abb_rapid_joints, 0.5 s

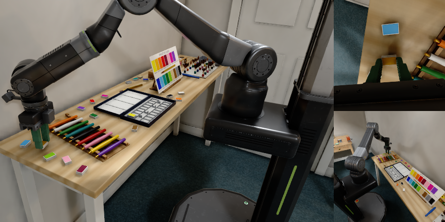R joints -36 72 49 0 59 23, 649 344 29, 0 0 -100, 22 -97 0, 31. Torso joints 480. Base. Camera 98 857 497, 24 -86 -45, -95 -31 7
MoveAbsJ [-35.7,71.7,49.2,0.3,58.8,22.7], vmax, fine, tool0;
g_MoveTo 30.6;
Set_torso [479.7];
Set_base [0.0,0.0,0.0];

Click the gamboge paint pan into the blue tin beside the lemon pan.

MoveAbsJ [-32.0,60.3,66.7,0.1,52.8,1.8], vmax, fine, tool0;
g_MoveTo 0.6;
